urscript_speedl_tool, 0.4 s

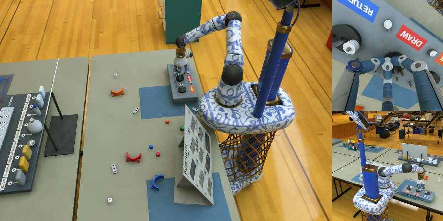R 72 1282 1543, -2 100 0, 11 0 -99, 15, tips 0 -15 146, 13 8 146, -14 8 146. Base. Camera 2166, -1 73 69, 100 1 0

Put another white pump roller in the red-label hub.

speedl(in_tool([0.000, 0.000, -0.003, -0.01, 0.00, 0.00]), a=5)
rq_move(212)
set_thumb([0.000, -0.034, 0.011])
set_index([0.041, 0.020, 0.015])
set_middle([-0.043, 0.023, 0.017])
set_base([0.000, 0.000, 0.000])
